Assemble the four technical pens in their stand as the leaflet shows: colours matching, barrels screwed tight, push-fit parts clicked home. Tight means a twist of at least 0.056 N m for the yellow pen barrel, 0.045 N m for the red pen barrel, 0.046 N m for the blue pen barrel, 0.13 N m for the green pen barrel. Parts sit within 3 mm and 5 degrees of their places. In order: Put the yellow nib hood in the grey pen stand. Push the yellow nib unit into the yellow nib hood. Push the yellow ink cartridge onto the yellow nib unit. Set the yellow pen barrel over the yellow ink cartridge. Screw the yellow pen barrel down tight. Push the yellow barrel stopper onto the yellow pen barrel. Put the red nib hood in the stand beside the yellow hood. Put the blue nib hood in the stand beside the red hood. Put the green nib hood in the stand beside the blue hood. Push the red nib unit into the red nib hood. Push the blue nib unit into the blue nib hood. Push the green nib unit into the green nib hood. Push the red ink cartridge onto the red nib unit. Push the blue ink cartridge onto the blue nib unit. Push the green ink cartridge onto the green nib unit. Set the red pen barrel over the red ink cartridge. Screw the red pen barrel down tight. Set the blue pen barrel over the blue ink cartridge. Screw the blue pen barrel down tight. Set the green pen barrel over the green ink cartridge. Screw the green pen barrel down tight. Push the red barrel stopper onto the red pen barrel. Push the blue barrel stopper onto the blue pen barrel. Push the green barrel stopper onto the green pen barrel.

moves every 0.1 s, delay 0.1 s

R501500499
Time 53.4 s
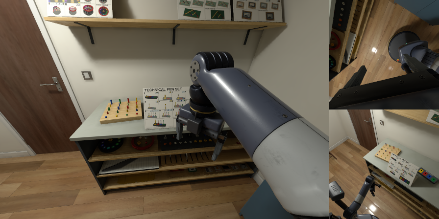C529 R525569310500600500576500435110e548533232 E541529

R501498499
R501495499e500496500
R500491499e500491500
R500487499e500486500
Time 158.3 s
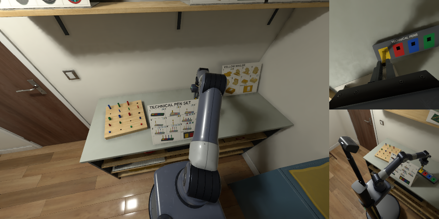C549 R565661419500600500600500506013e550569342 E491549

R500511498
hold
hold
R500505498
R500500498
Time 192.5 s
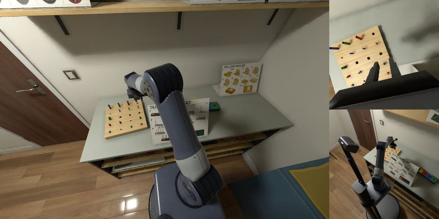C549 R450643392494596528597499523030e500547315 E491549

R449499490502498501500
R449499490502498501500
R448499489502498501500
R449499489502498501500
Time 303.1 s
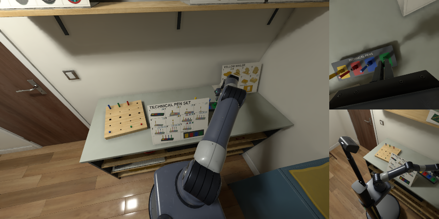C549 R614668423499598521600500506007e576584340 E491549

hold
R500501499500500500523
R500500498
hold
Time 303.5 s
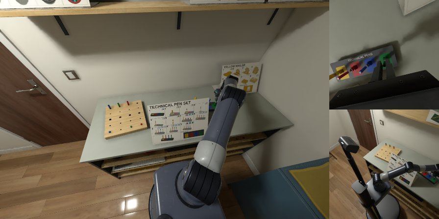C549 R614669423499598521600500506017e576585340 E491549

hold
hold
hold
R499487499
R498475500
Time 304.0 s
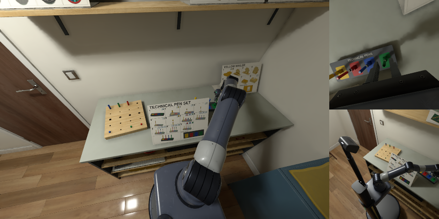C549 R614669423499598521600500506030e576585340 E491549

R490471504501499500500
R479474508501498500500
R465484513501497500500
R453493516502497500500
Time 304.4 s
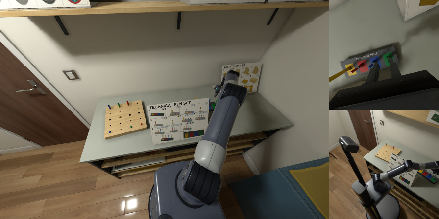C549 R610659425498598522600500507030e573579339 E491549

R447500512503497500500
R445501506503497500500
R444501502503496501500
R445501501503496501500
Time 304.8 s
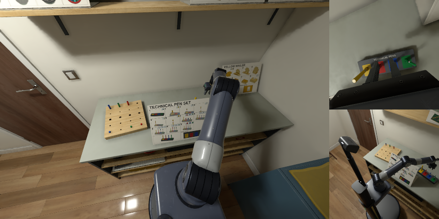C549 R588658430497597525599499512030e562572340 E491549

R444501500503497501500
R444501499502497501500
R444501498502496501500
R445501497503496500500
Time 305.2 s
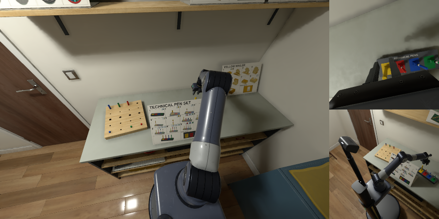C549 R563659430495596529599500517030e550565339 E491549

R445501496503497500500
R444500496502497501500
R445501497502496501500
R445501497503496501500
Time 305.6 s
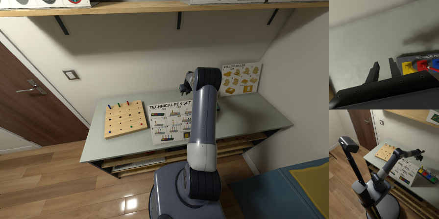C549 R539660429493595532598500522030e539560337 E491549

R444501497503497501500
R445501496502497501500
R445501496502497501500
R445501496503497501500
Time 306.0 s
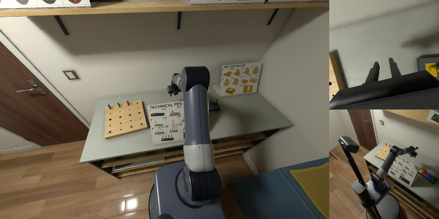C549 R514660428491593535596500527030e527559336 E491549

R445501497503496501500
R446501497502496501500
R445501497502497502500
R445501496503497502500
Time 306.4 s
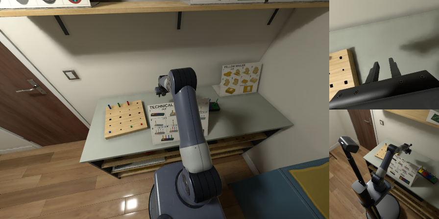C549 R490661426488592538595499532030e516561336 E491549

R445501496503496501500
R445501497502496501500
R445501497502497501500
R445501497503497501500
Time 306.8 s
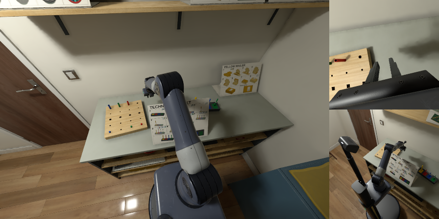C549 R468662425485590540593500536030e504565335 E491549

R446500496503496502500
R446501497503496502500
R447502497502497501500
R447503497502497501500
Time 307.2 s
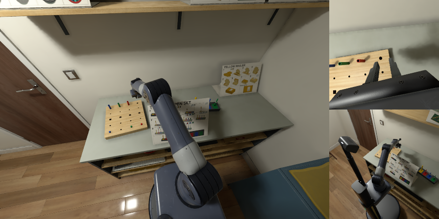C549 R444663424481589542591500541030e492573334 E491549

R453506497502497502500
R460511497502498502500
R475513498502498501500
R489512499
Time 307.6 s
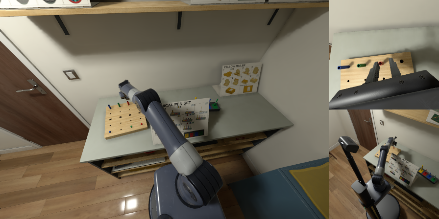C549 R419667422478587544589500545030e482587333 E491549

R497506500
R500501499
hold
hold
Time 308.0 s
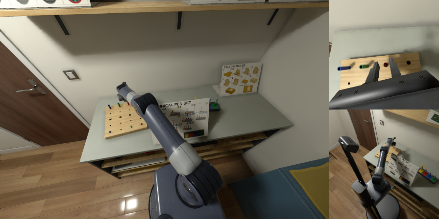C549 R416670422477587544589500546030e480591334 E491549

hold
hold
R502499499
R503499500
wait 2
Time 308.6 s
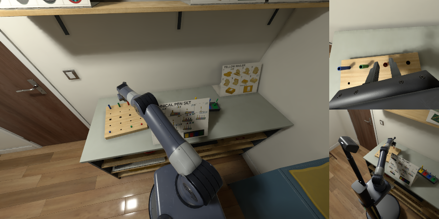C549 R417670422477587545589500546030e480591334 E491549

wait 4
R501506499
R500513499
R500516499
R501515499
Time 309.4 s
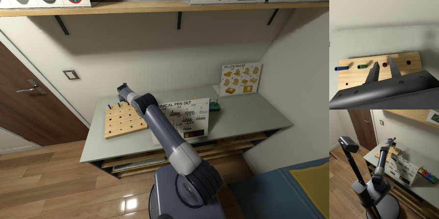C549 R416673422477587544589500546030e480593334 E491549

R501512499
R501509499
hold
R501500499
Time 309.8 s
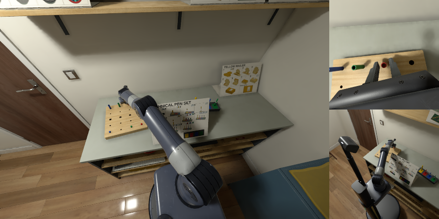C549 R416679422477587544589500546030e479596335 E491549

hold
R501499499500500500470
hold
hold
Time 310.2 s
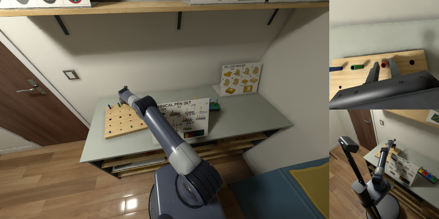C549 R416680422477587544589500546029e479597335 E491549

hold
hold
hold
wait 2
R501489500
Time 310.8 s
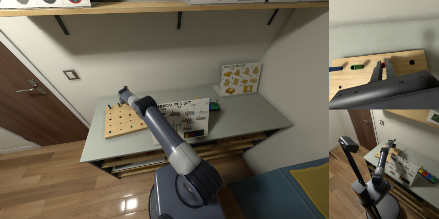C549 R416680422477587544589500546013e479597335 E491549

R502479500
R507474499
R514475500
R525477502
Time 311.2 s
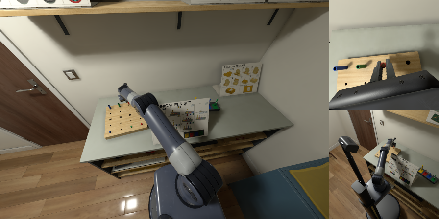C549 R417673422477587544589500546013e480591334 E491549

R536483504500499500500
R545487505
R550490505
R552491505500499500500
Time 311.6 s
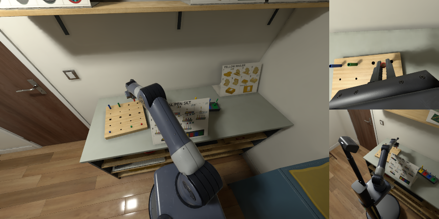C549 R432665424477586545588500547013e489578334 E491549

R553492505
R552492505499499500500
R553492505
R554492505500499500500
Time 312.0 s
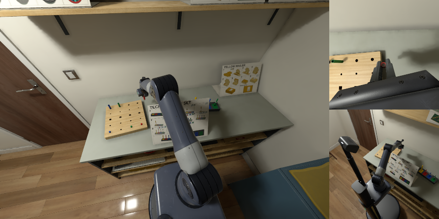C549 R454662427476586544588500548013e501568335 E491549

R553492505
R552493505500499499500
R553493505
R553492505500499500500
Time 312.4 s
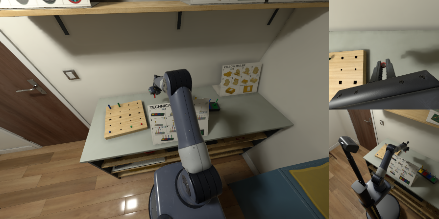C549 R480658430475587544587500549013e513562336 E491549

R553492505
R553492505500499500500
R552492506
R552493506500499500500
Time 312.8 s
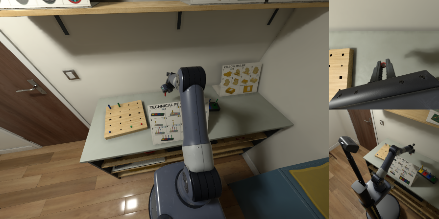C549 R503655433474586543586500551013e525559336 E491549

R553493505
R553493504500499500500
R553492504
R552492503
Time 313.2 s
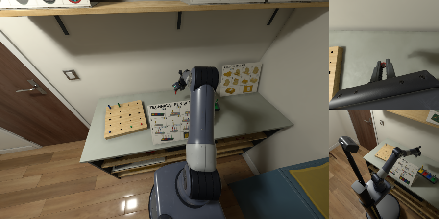C549 R526652436473586543585500552013e537559337 E491549

R553492502500499499500
R552492500
R553492499500499500500
R552492495
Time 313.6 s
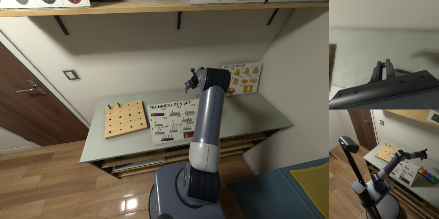C549 R549649437473586543585500553013e548561337 E491549

R551493491500499500500
R548492482
R543494474
R535499469500499500500
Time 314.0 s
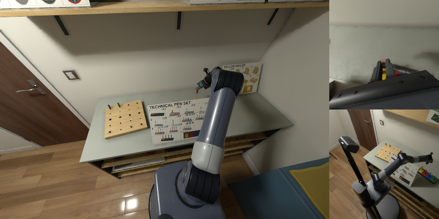C549 R571646432473586542584500554013e559562335 E491549

R526506470
R515510480
R506512490
R502508496
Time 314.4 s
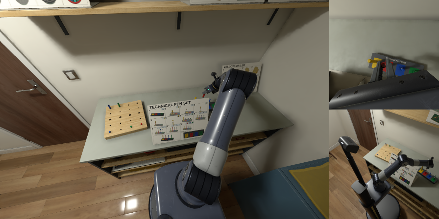C549 R581649422472586542583500555013e565559329 E491549

hold
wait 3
R499499499
R498500499
hold
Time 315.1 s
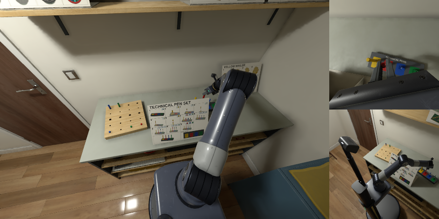C549 R581651422472586542583500555013e565559330 E491549

R499499499
hold
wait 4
R500501498
R501504498
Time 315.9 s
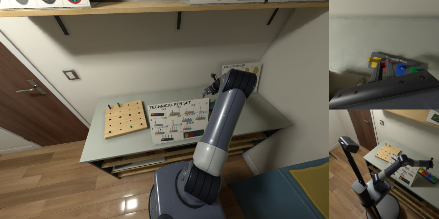C549 R581651422472586542583500555013e565559330 E491549

R501506498
R500507499
R500512499
R500516499
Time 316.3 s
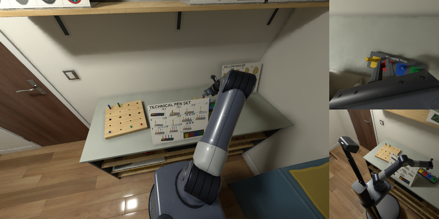C549 R581654421472586542583500555013e566560330 E491549

R500518499
R499518499
R499514499
R500510499
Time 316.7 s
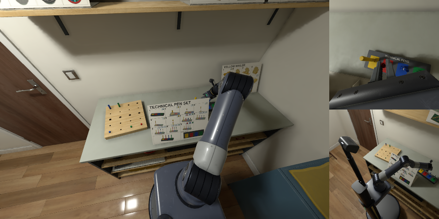C549 R581661421472586542583500555013e567564333 E491549

R500507499
R500504499
hold
R500500499
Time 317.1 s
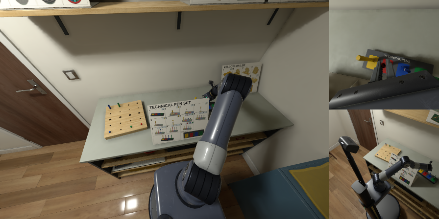C549 R581665421472586542583500555013e567566334 E491549

hold
hold
R500499499500500500510
hold
hold
